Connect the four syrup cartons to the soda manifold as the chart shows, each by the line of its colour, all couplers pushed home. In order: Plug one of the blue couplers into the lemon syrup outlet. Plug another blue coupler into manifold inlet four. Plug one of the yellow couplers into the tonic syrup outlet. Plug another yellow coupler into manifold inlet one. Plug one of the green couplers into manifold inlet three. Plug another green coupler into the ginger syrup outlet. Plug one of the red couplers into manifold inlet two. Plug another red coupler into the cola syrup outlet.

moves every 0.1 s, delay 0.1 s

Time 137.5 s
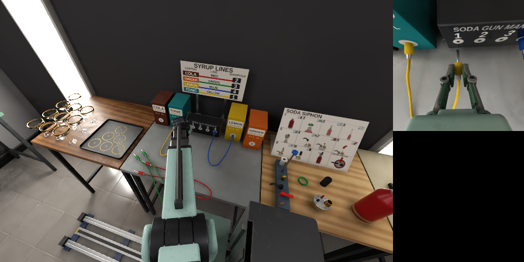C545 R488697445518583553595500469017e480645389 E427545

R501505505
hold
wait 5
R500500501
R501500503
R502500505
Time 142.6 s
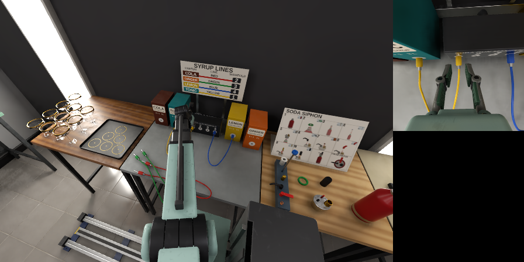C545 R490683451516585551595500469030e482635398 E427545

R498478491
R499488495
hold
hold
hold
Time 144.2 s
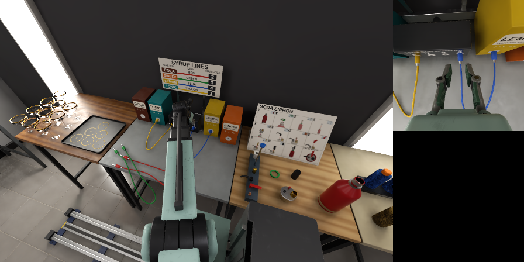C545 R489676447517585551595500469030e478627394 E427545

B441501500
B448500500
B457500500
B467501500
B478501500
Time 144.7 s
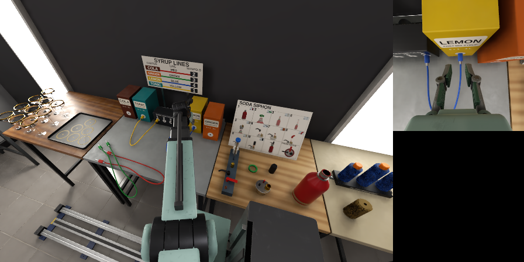C545 R489676447516585551595500469030e479627394 E427545

hold
hold
hold
hold
hold
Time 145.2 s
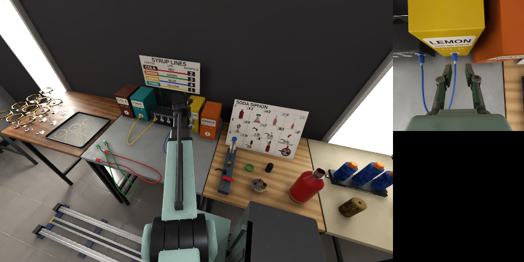C545 R489676447517585551595500469030e481627394 E427545

hold
R490501498500499500500
R478502496500497500500
R459503492500494500500
R444504489500491500500
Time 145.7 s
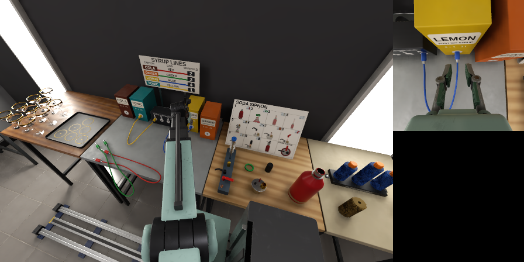C545 R485676447516585551596500471030e479627393 E427545

R434505487500488500500
R429506486500486500500
R427506485499485500500
R427506485499484501500
R426505485499483501500
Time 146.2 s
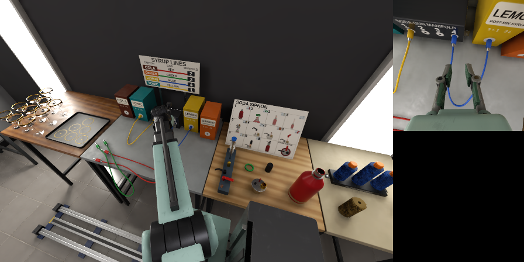C545 R456678441507585553599499489030e461629387 E427545

R427505485500482501500
R426505486500481501500
R426506486499481501500
R427506486499481500500
R427505485499481500503
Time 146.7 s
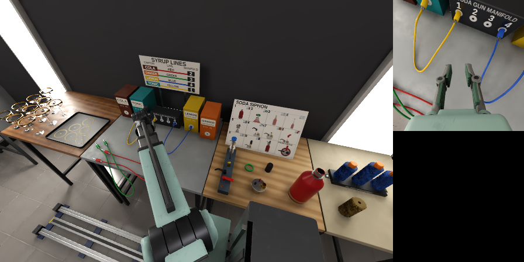C545 R425681435492585552599500515030e442631383 E427545

R427505485500481500500
R427505485500481501500
R426506485499481501500
R427506485499482501500
R427506485499482500500
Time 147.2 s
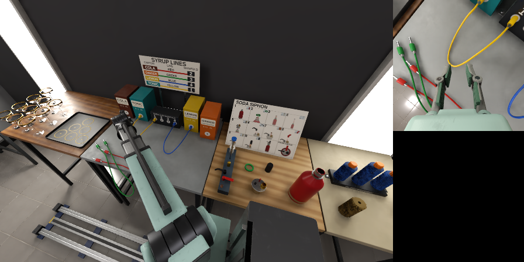C545 R394683428479585548591500542033e422633381 E427545

R427506485500483500500
R427507485500484500500
R427509486500485500500
R429511487499486501500
R434514489499488501500
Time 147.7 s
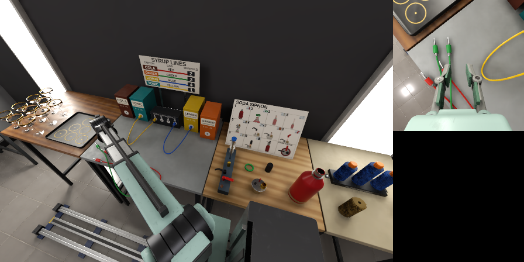C545 R362686422469586541579499562033e399635380 E427545

R447515493499491501500
R462515496500494500500
R478514499
R489511501
R496508501
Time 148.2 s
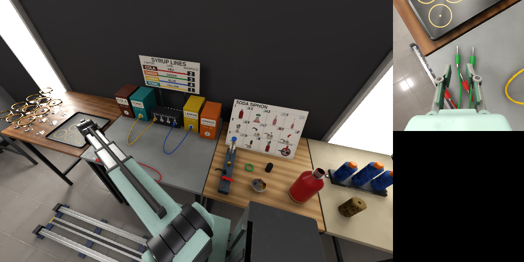C545 R344692420464586537572499570033e382640381 E427545

R498505501
hold
hold
R500501500
hold
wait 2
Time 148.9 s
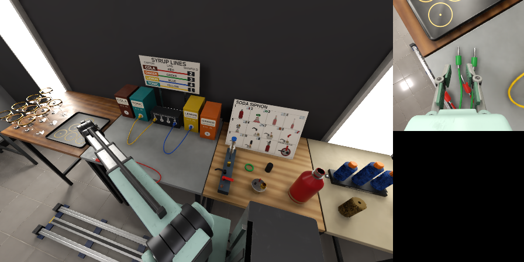C545 R343694420464586537571500570033e381643382 E427545

R497509503
R494518505
R492527508
R491530508500501500500
R493527507
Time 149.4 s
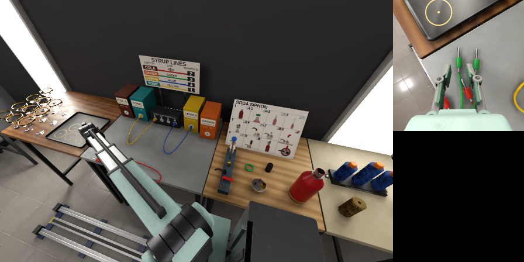C545 R341701422464586537571500570033e380647383 E427545

R495521505
R497515503
R498509502
hold
R499503501
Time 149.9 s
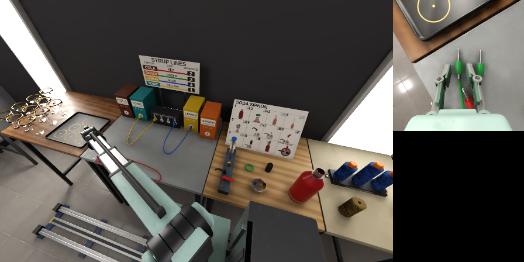C545 R339708424464586538572500569033e377654385 E427545

hold
R500500500500500500467
hold
hold
hold
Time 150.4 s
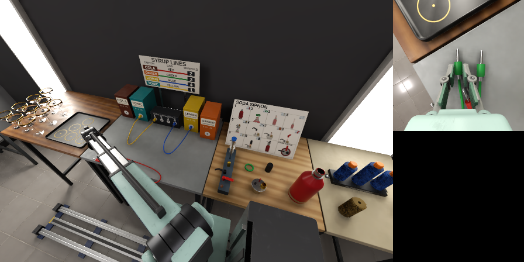C545 R339708424464586538572500569017e377655385 E427545

hold
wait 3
R500489500
R502476501
R511458503500503501500
R523447506500507501500
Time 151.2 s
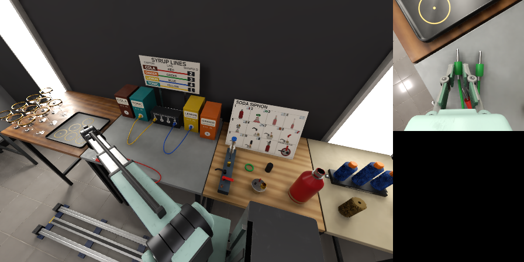C545 R339705424464586537572500569017e377652385 E427545

R539444510500512501500
R552448514501516500500
R562456517501519500500
R567464517501521500500
R571471518501522500500
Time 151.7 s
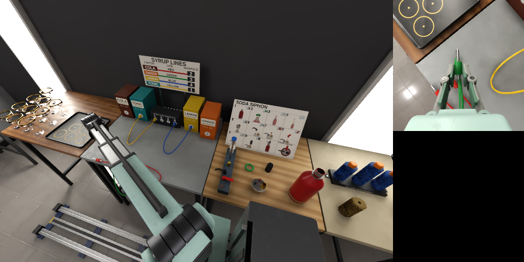C545 R356684428470585543583500556017e389634385 E427545

R572477519501524500500
R574485519501524500500
R575492520502525500500
R576500520502525500500
R576507519502525500500
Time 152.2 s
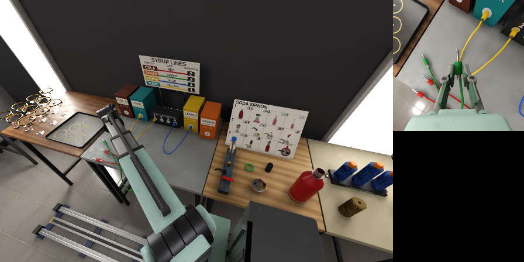C545 R387675436486584552597501525017e409626386 E427545

R575515519501524500500
R574521519501523499500
R571526520501522499500
R569530521501521499500
R564534525501519499500
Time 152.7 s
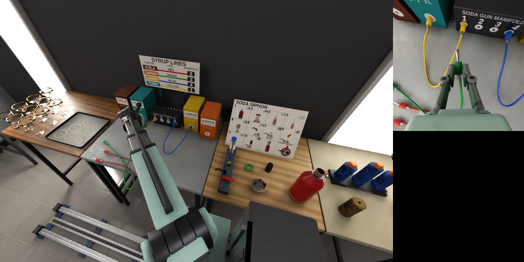C545 R418681445505583555600501490017e427632391 E427545

R558537528501517499500
R544534528500512499500
R529528525
R515520519500502500500
R508514513
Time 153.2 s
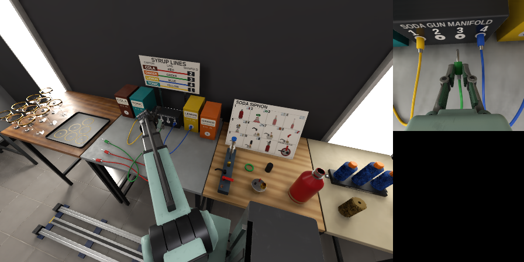C545 R441695456518583553595500469017e440644402 E427545

R503508508
R501505504
hold
R500501501
hold
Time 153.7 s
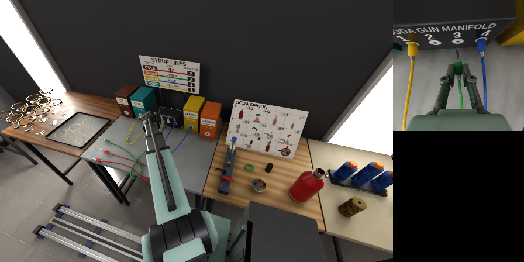C545 R443699459518583554595500469017e441648406 E427545

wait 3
R501500502499501500500
R502500504
R503499506498501501500
R503499507498501501500
R503499507
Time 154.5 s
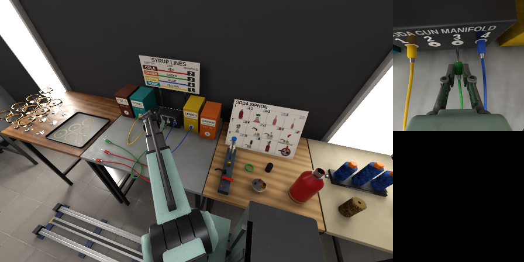C545 R443699461518583552595500468017e441648407 E427545

R502499507499502500500
R502500507
R502500507
R503500507
R503500507
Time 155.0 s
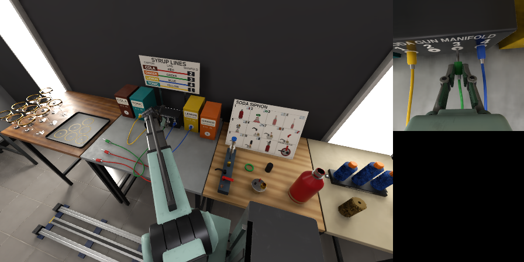C545 R444699464518584551594500466017e442647411 E427545

R503501508
R502501507
R502500507
R503500508
R503500509
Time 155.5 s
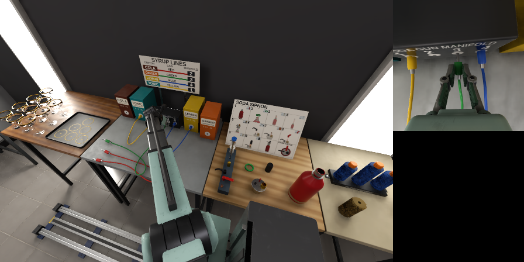C545 R445699466518584551594500466017e443647414 E427545

R503500510
R503501510
R503501510
R504501512
R505501514
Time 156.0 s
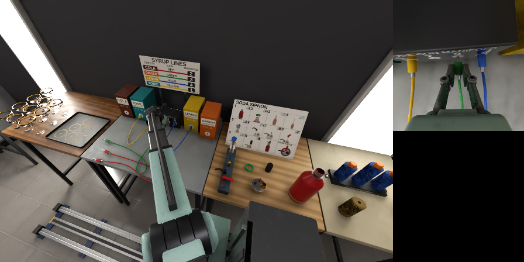C545 R446699468518585550594500466017e443647417 E427545

R505501516
R505501517
R505501515
R504501514
R504501512
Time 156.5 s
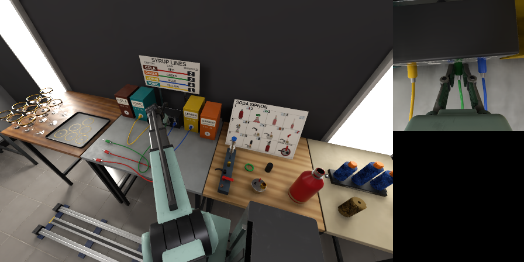C545 R447699471518585550594500466017e444647420 E427545

hold
hold
R501501506501500500500
R500501501500500500513
R500501499
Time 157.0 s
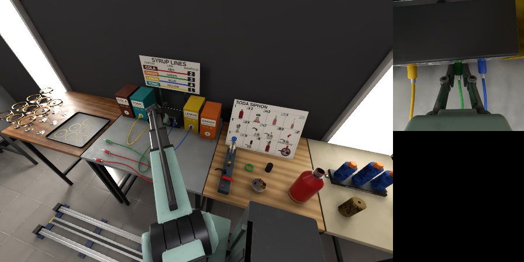C545 R447698471518586549594500467017e444646420 E427545

hold
hold
hold
R499500500
hold
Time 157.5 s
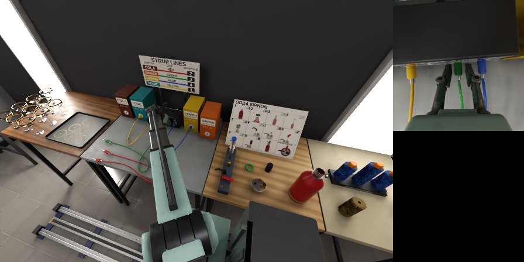C545 R447699471518585549594500466030e444646419 E427545

hold
hold
hold
R498490496
R495479491
R485468483500497500500
